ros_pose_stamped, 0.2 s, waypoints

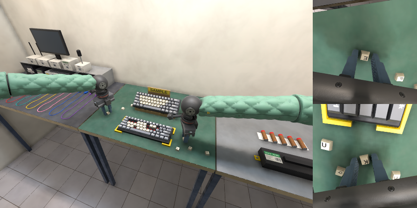R 628 -54 15, 0 0 -100, 98 19 0, 28. L 756 431 15, 0 0 -100, 86 -51 0, 28. Camera 150 17 577, 79 13 -60, 16 -99 0
right_pose: {position: {x: 0.6279, y: -0.0537, z: 0.0146}, orientation: {x: -0.636, y: -0.772, z: -0.001, w: 0.001}}
right_gripper: {position: 0.0280}
left_pose: {position: {x: 0.7558, y: 0.4312, z: 0.0146}, orientation: {x: -0.868, y: -0.496, z: 0.000, w: 0.000}}
left_gripper: {position: 0.0280}

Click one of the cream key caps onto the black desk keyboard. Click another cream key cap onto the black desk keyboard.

right_pose: {position: {x: 0.6277, y: -0.0531, z: 0.0135}, orientation: {x: -0.636, y: -0.772, z: -0.001, w: 0.001}}
left_pose: {position: {x: 0.7558, y: 0.4308, z: 0.0138}, orientation: {x: -0.868, y: -0.496, z: -0.001, w: -0.001}}
